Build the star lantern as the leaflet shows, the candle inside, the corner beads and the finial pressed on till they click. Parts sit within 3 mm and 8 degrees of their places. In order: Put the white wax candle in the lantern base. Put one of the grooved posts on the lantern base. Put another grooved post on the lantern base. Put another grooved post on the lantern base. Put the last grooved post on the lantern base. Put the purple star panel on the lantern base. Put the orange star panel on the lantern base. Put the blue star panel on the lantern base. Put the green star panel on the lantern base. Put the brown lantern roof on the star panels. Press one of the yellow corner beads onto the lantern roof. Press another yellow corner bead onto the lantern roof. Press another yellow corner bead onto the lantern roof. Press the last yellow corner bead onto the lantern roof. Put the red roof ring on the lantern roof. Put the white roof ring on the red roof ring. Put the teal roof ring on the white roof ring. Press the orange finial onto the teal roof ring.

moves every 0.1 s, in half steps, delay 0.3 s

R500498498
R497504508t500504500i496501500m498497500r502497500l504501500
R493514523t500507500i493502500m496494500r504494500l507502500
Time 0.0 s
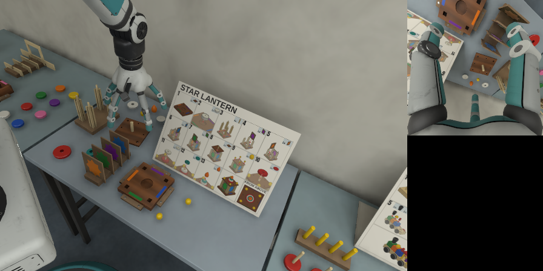C544 R465629407500600500441500581158t500410647i585472647m553573647r447573647l415472647e434497339

R491530545t500510500i491503500m494492500r506492500l509503500
R491542565t500510500i491503500m494492500r506492500l509503500
R497554582t500508500i490503500m494492500r506492500l509503500
R506564593502498500500t500506500i490503500m494492500r506492500l510503500
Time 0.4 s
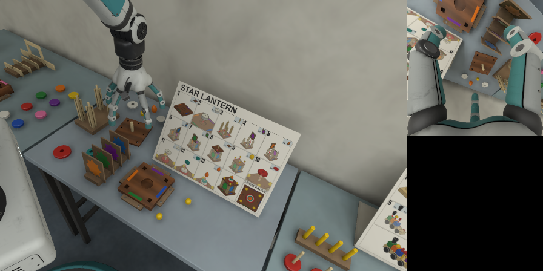C544 R464632411500600500441500581152t500416647i580474647m549568647r451568647l420474647e435498342

R518570596t500505500i490504500m494491500r506491500l510504500
R530572596t500506500i490504500m494491500r506491500l510504500
R540570593t500507500i490504500m494491500r506491500l510503500
R549570588t500507500i490503500m493491500r507491500l511503500
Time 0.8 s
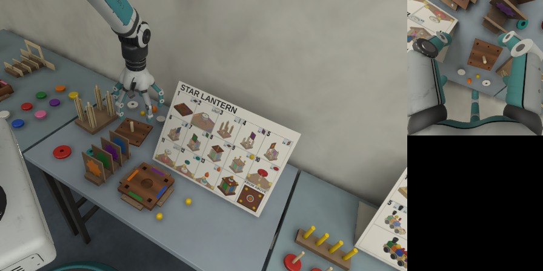C544 R464645430500600499440501580128t500427647i567478647m542558647r458558647l432478647e438510358

R554566576502498498500t500508500i489503500m493491500r507491500l511503500
R552560562t500508500i489503500m493491500r507491500l511504500
R540548543t500509500i489504500m493491500r507491500l511504500
R526538523t500508500i489504500m493491500r507491500l511504500
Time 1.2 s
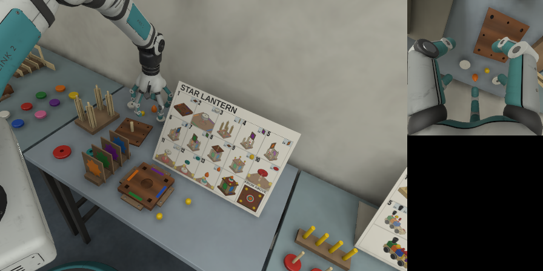C544 R473661450500600499440501580104t500435647i555482647m534547647r466547647l445482647e444532373

R511524509t500509500i489504500m493491500r507491500l511503500
R504508502t500510500i489503500m493490500r507490500l511503500
R500498498502500500500t500511500i494502500m497495500r503495500l506502500
Rt500511499i494502499m497495499r503495499l506502499
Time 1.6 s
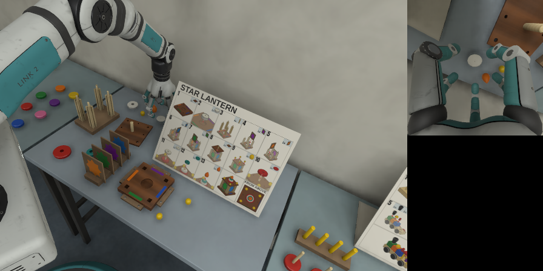C544 R480671458500600499440501580079t500446647i542487647m526536647r474536647l458486647e449550380

Rt500511499m498496499r502497499
Rt500506500i497501500m498497500l503501500
Rt500505500
Rt500501500i499500500m499500500l501500500
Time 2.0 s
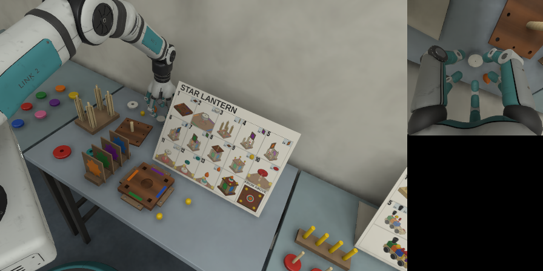C544 R480672459500600500440500580058t500460647i533489647m521528647r479528647l467489647e449551380

Rt500507498i490503496m493491496r506491497l510504496
Rt500502500i499500500m499500500r501499500l501500500
Rt500503499i496501499m498497499r502497499l504501499
Rt500499501i504499502m503504502r498503502l496499502
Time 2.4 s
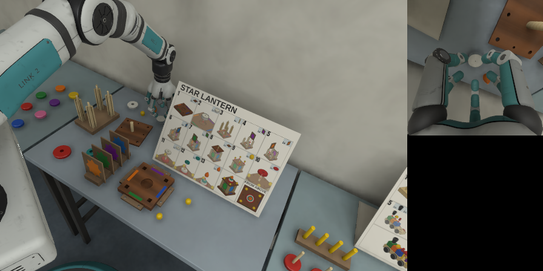C544 R480672459500600500440500580050t500465646i531490647m519526647r481527646l469490647e449551380

Rr498503501
Rm502503501
hold
hold
hold
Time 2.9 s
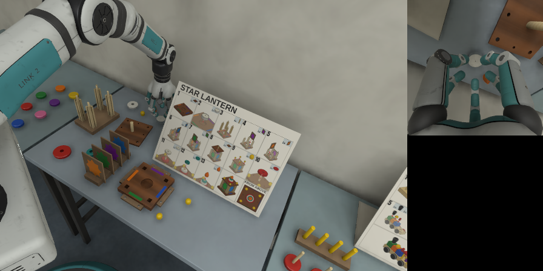C544 R480672459500600500440500580046t500468646i529491646m518525647r482525646l471491646e449551380

R500496496
hold
R498496496
R498496496
hold
R500500498
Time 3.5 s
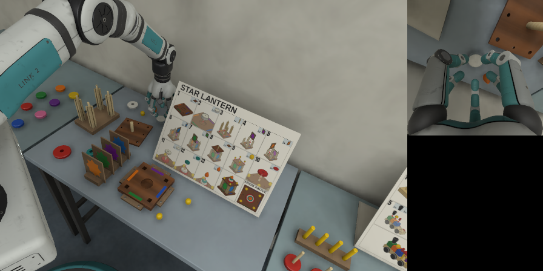C544 R481671459500600500440500580049t500468647i530490647m519526647r481526646l470490647e449551380

R500512498
R500524498
R500530498
R498530498
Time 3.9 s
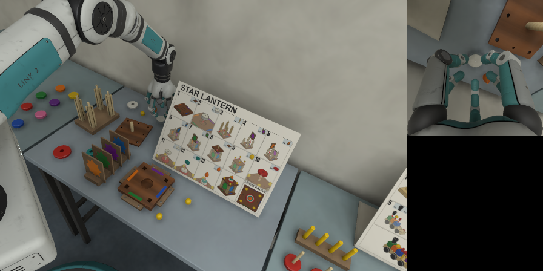C544 R480671459500600500440500580049t500468647i530490647m519526647r481526646l470490647e449551380

R498526498
R498522498t500502500i498501500m499498500r501499500l502501500
R500514498i498501499m499498499l503501499
R500508498t500505498i493502497m496494497r504495498l507502497
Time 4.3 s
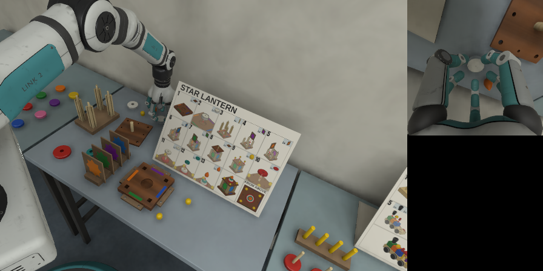C544 R481677459500600500440500580049t500468647i530490647m519526647r481526646l470490647e449556381

Rt500501500i499500500m499499500r501499500l501500500
Rt500501500i499500500m500499500r501499500l501500500
Rt500503499i496501499m498497499r502497499l504501499
Rt500502501i499500501m499499501r501499501l501500501
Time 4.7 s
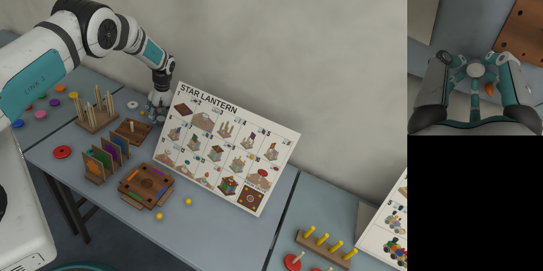C544 R480682459500600500440500580045t500469646i528491646m518525646r482525646l472491646e450559382

Rt500503501i497501501m498498501r502498501l503501501
Rt500503501i497501501m498498501r502498501l498499501
Rt500505500i496502500m497496500r503496500
Rt500505500i500500499m501500500r501498500
Rt500503498i496501498m498497498r503496498l505502498
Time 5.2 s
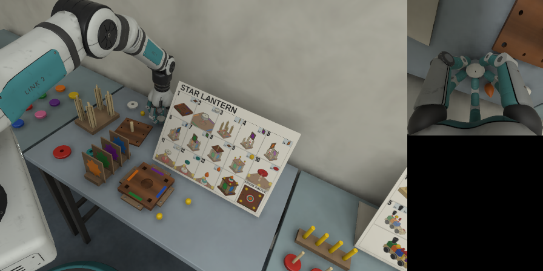C544 R480682459500600500440500580038t500473647i525492646m516522646r484522647l475492647e450559382

Rt500505497i491503496m495492496r506492496l510503497
Rt500507496i489504495m493490495r507490494l512504496
Rt500506497i491503496m494493496r505492495l507503497
Rr505493496
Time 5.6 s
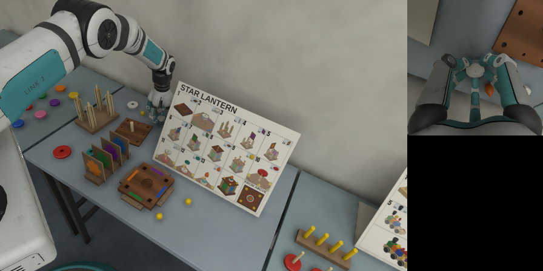C544 R480682459500600500440500580035t500476647i524492646m515521647r485521647l475492646e450559382

hold
Ri492503497l507503497
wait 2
R498482496
R497466492
R489456473t500503499m497495498
R480452447t500502500i497501498m499497499r502497499l504501499
R468444424t500496502i504498503m504504503r497504503l495498503
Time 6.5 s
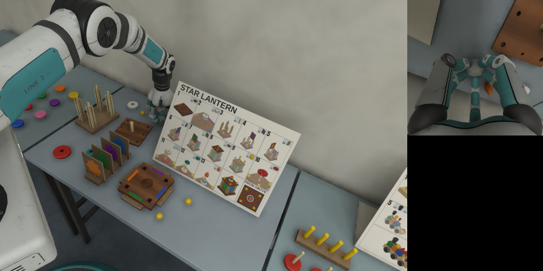C544 R480680459500600500440500580024t500480645i518494645m511516644r488517644l481494645e450558381

R460442405t500499502i502499503m502502503r498502503l498499503
R458442391t500501502i501500503m501501503r499501503l500500503
R460442383t500503501i497501501m499499501r501498501
R475462415t500504500i496501500m498497500r502497500l504501500
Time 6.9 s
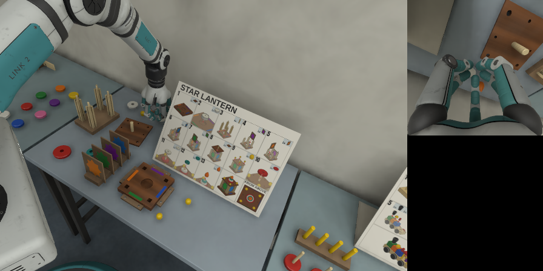C544 R475669446500600501440500580023t500480645i517494645m511515644r489515645l482494645e448541377

R492486463t500505500i495502500m497497500r503496500l506502500
R501500494t500505500i495502500m497497500r503496500
Rt500505500i495502500m497497500r503496500l505502500
Rt500505500i495502500m497496500r503496500l506502499
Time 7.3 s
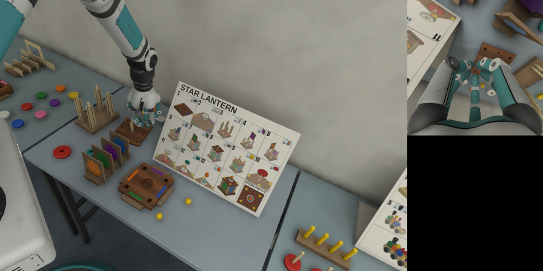C544 R469660427500600501439499580019t500483646i515495647m511514646r490514646l484495647e443520365

Rt500505500i494502500m497496500r503496500l506502499
Rt500506500i493502502m497496500r503495500l507502501
R500498500t500500499i495501501m499498499r500499499l504501501
R502502518t500496499i504498497m502501499r498502499l496498498
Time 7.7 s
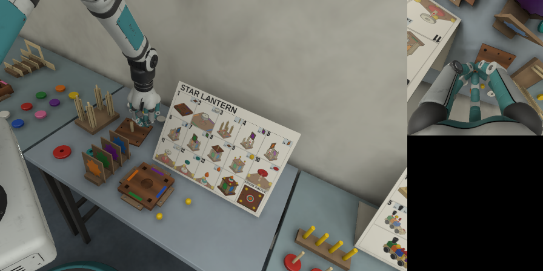C544 R469660427500600500440500580009t500489647i510497648m508511647r493510647l489497647e444520365

R506508541500498500500t500493498i511496497m504504499r496505498l493497496
R516518572500492500500t500491499i513496496m506507499r494508499l489497497
R530524594500488500500t500489500i513495498m506509500r493509500l488496500
R540528599502488500500t500489500i512496499m507510500r493510501l488496501
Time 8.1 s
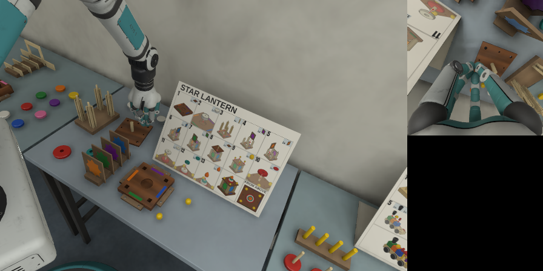C544 R469661430500600500439500580011t500486647i509497650m508511647r492511647l489496648e444521366

R542530593502490500500t500491499i509497499m506508500r494508500l491497500
R535528568502492498500t500495500i506498500r496505500l494498500
R524524541t500500501i501500500m500501500r500501500l499500500
R512512517t500498500i502499500m501502500r499502500l497499500
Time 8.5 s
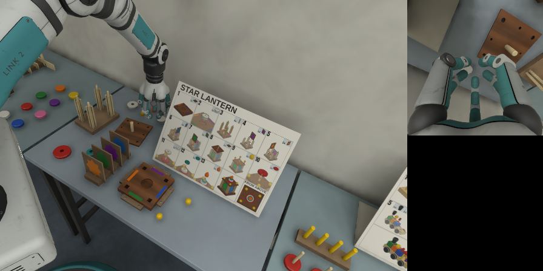C544 R476666450499600500433500575036t500473647i524492647m515521646r485521647l476492647e446536375

R504504504t500497500i503499500m502502500r498502500l497499500
R500498498
hold
hold
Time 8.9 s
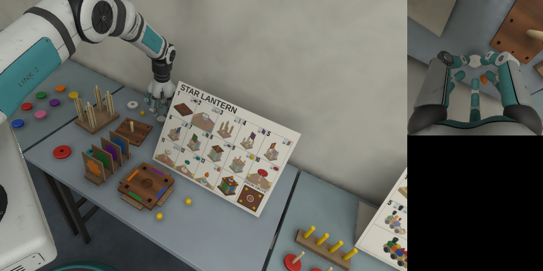C544 R480671458500600500431500573043t500471647i528491646m517524646r483524646l472491647e449550380

hold
R500512498
R500526500
R500534500
R500532500500500502500
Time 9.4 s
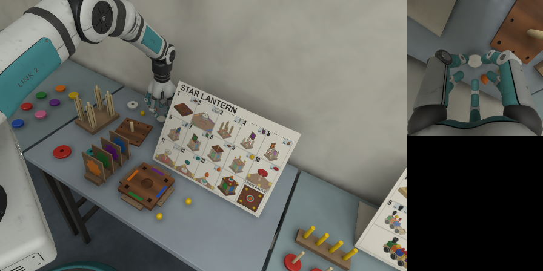C544 R480671458500600500431500573048t500468647i531490647m519526646r481526646l469490647e449550380

R500528498
R500524496t500503500i499501500m499499500r501499500l502501500
R498516496t500502499i498501499l502501499
R498510496t500505498i493502498m496495498r504495498l507502498
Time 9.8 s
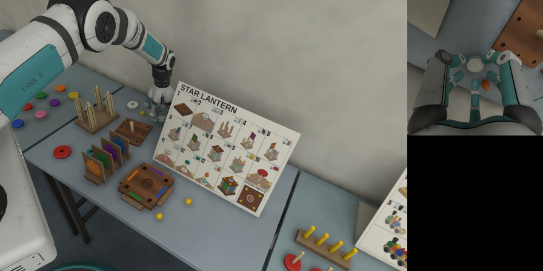C544 R481677459500600500431500573048t500468647i531490647m519526646r481526646l469490647e449556381

Rt500501500i498500500m499499500r501498500l502500500
Rt500502499i498500499m498498499r502498499l502501499
Rt500499501i501500501m501501501r499501501l499500501
Rt500503501i498501501m498498501r502498501l502501501
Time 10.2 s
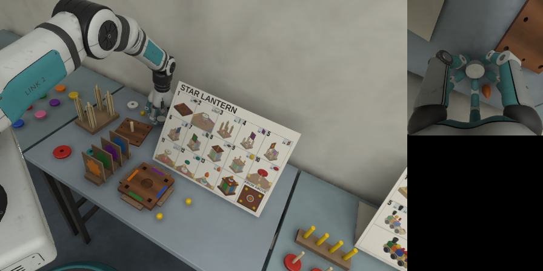C544 R480682459499600500431500573044t500471646i528491646m518524646r482524646l472491646e450560382

Rl503501501
Rt500505500i496501500m497497500r503496500l504501500
Rt500505500i495501500m497496500r503496500l505502500
Rt500501500i498501500m500499500r500499500l501500500
Rt500503498i496501498m497496498r503496498l505501498
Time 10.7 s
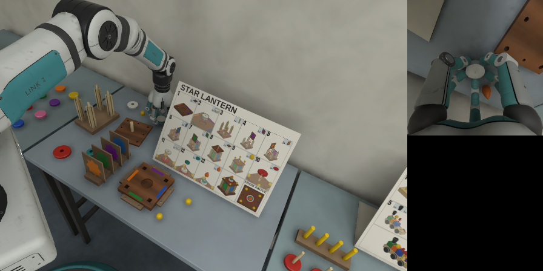C544 R480683459499600500431500573037t500474647i525492647m516522647r484522647l475492647e450560382

Rt500507496i491503495m494492495r506492495l509503495
Rt500509495i488504493m492489493r508489493l513504493
Ri489504494m493490494l512504494
hold
Ri489503495
Rr507491495
R500494498
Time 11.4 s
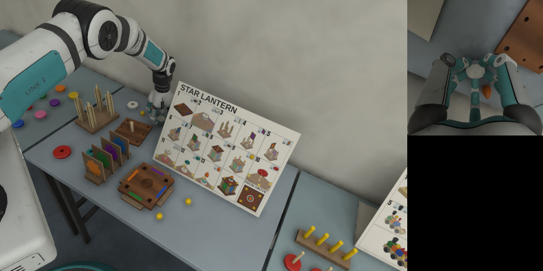C544 R480683459499600500431500573033t500476646i524492646m514520646r486520646l477493646e450560382

R498482498
R497468492
R487456472
R475450449
R464444426
R458442405
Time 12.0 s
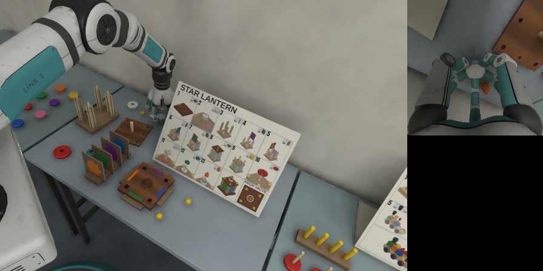C544 R480678458499600500431500573033t500476646i524492646m514520646r486520646l477493646e450556381

R458442391
R463444381
R479450375
R498458371
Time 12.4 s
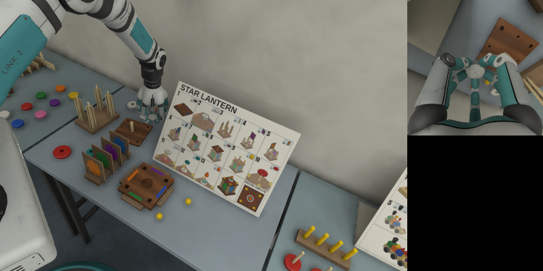C544 R472667441500600501431499573033t500476646i524492646m514520646r486520646l477493646e446535374

R520478369
R534500369
R534530373
R525550380
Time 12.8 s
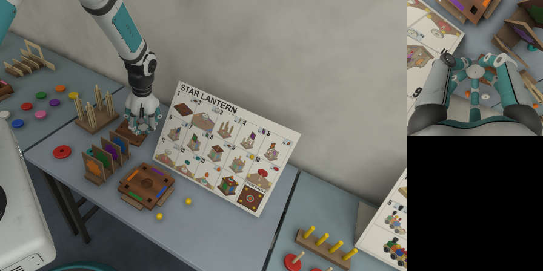C544 R470657414500600501431499573033t500476646i524492646m514520646r486520646l477493646e444514360

R513560395
R508558412
R505552440
R502542466
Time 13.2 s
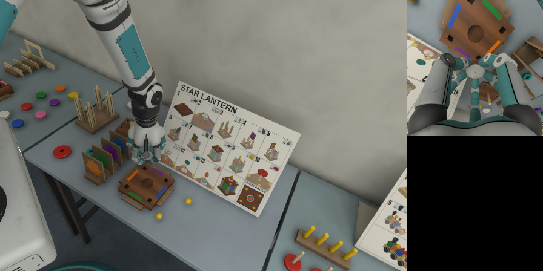C544 R476665388499600501431499573033t500476646i524492646m514520646r486520646l477493646e450510351

R500522486
R501506494
hold
hold
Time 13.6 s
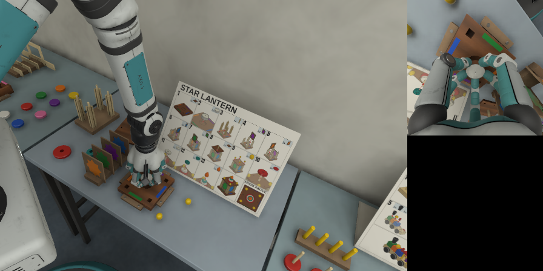C544 R477675377499600500431499573033t500476646i524492646m514520646r486520646l477493646e458515352

R500502498
R500506498
R500508498
R500506498
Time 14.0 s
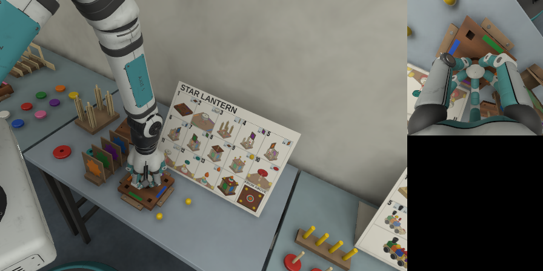C544 R477676377499600500431500573033t500476646i524492646m514520646r486520646l477493646e458516352

R500506498
R500508498
R498510498
R498510498
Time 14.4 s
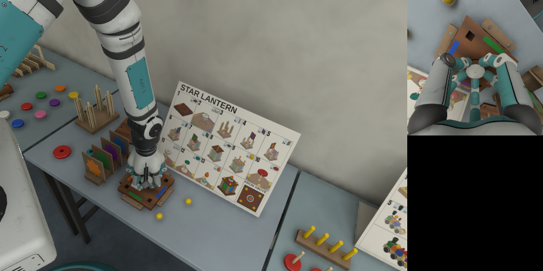C544 R477678377499600500431500573033t500476646i524492646m514520646r486520646l477493646e459517353

R498512498
R500512496
R500514496
hold
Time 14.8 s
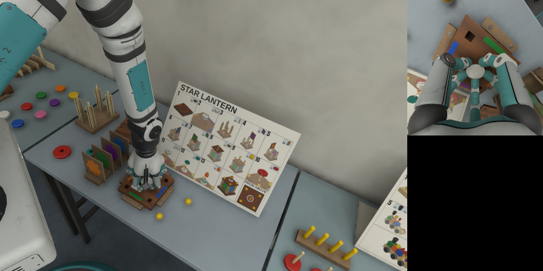C544 R477679377500600500431500573033t500476646i524492646m515520646r486520646l478493646e460519355

R498508498
R498502498
hold
hold
R500498496t500506498i491503497m495493497r505493497l508503497
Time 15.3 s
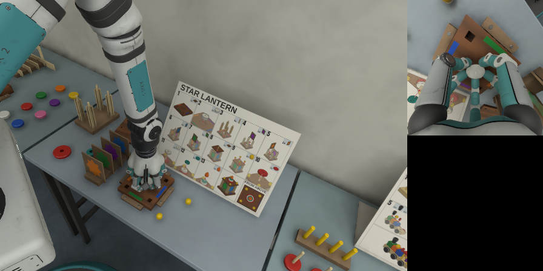C544 R477680377500600500432500573033t500476646i524493646m515520646r486520646l478493646e460519355

R500496496t500502499i497501499m498497499r502497499l503501499
Rt500500499i500500499m500500499r500500499l500500499
Rt500499500i501500500m500500499r500500499l500500499
Rm500501500r500500499l500500499
Rt500499500i501500500m501501500r500501500l499500500
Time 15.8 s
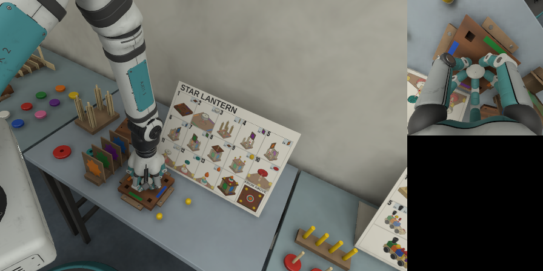C544 R477679377499600500431500573034t500476646i524492646m515521646r486520646l477493646e460519354

Rt500497500i503499500m502502500r498502500l497499500
R498498498t500496500m502503500r498503500l496498500
Rt500497500m501502500r498503500
Rt500498500i502499500m501501500r498502500l497499500
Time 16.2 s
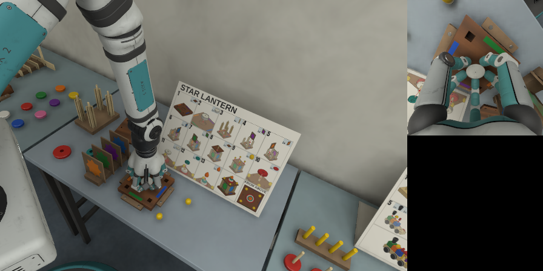C544 R477679377499600500431500573037t500474646i526492646m516522646r485522646l476492646e460519354

Rm501501500
Rt500499500
Rr499501501l499500501
Rt500499501
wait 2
R500490498
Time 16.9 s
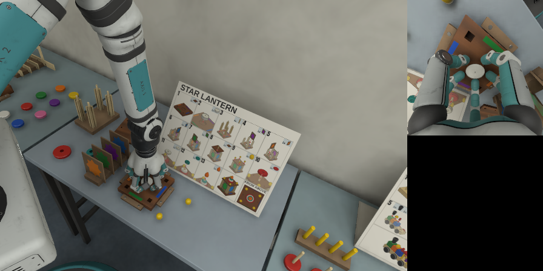C544 R477679377499600500431500573047t500469647i529491646m518525646r481526647l470490647e460519354

R498484498
R498482498
R498482498
R500488498
hold
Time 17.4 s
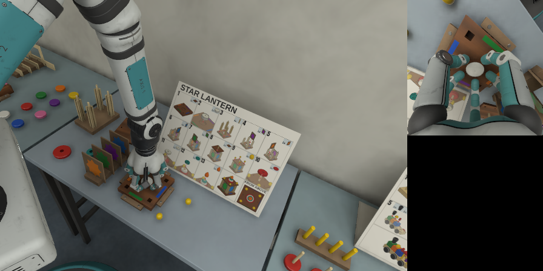C544 R477677377499600500431500573047t500469647i529491646m518525646r481526647l470490647e459517354

R500498498
Rt500505500i497501501m499498501r502497500l504501500
Rt500508500i494502501m497495501r504494500l507502500
Rt500510500i491503500m495493500r506491500l510503500
Rt500511500i490503500m493491500r507490500l511504500
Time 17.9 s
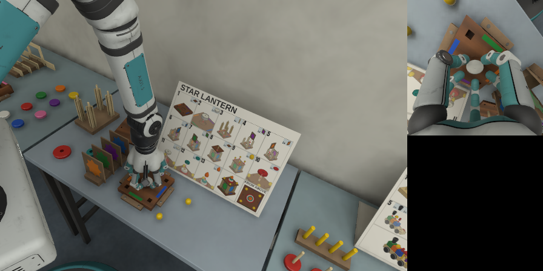C544 R477675377499600500431500573047t500469647i529491646m518525646r481526647l470490647e458516352

Rt500506499i489503499m493491499r507490499l511504499
Rt500506499i494502499m496495499r504495499l506502499
Ri495502499m497495499r503496499l504501499
Rt500507497i491503495m495493495r506493495l509503495
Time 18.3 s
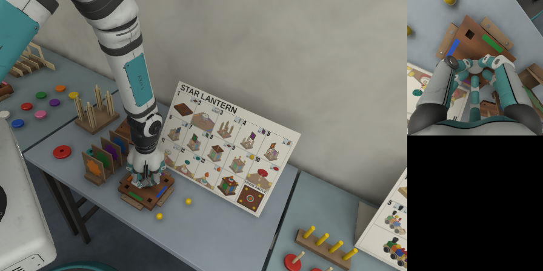C544 R477675377499600500431500573024t500481647i520494647m513517647r488516647l481494647e458516352

Rt500501500i499500500m499500500r501499500l501500500
Rt500501499i499500499m499499499r501499499l501500499
R500502498t500502499i497501498m498497499r502497498l503501498
R500506498t500499501i501500501m501501501r499501501l499500501
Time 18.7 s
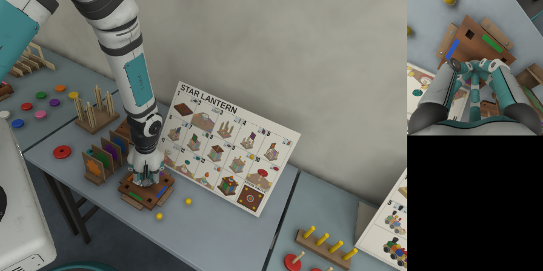C544 R477675377499600500431500573009t500487645i512496645m508510644r493510645l489496645e458516352

R498508498t500500501i499500500m499500500r500499500l501500500
R498508498t500501499m499499499r501498499l502501499
R500508498t500508496i490503494m494491494r507491494l511504494
R500510498i490503494m494491494r506491494
